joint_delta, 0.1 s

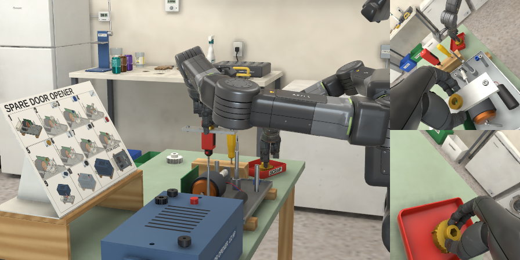R joints 96 68 -122 85 -127 69 -72, 467 -565 39, 0 0 -100, 26 -96 0, 22, tips 14 27 124, 24 63 126, 5 64 125, -10 43 56, -22 41 51. L joints 99 16 -82 71 114 -70 -37, 512 -43 277, 0 0 -100, 0 100 0, 34, tips 15 -22 124, 24 -71 125, 6 -71 125, -10 -43 56, -22 -42 51. Torso joints 297. Base. Camera 11 1463 630, 33 -92 -22, -94 -34 0

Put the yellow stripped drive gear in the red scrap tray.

R498499500499501498500503t500498500i499503500m500502500r500499500l501500501 L500499500498500499499485t503466488i497518495m499518493r500501500l501501501 B500500500
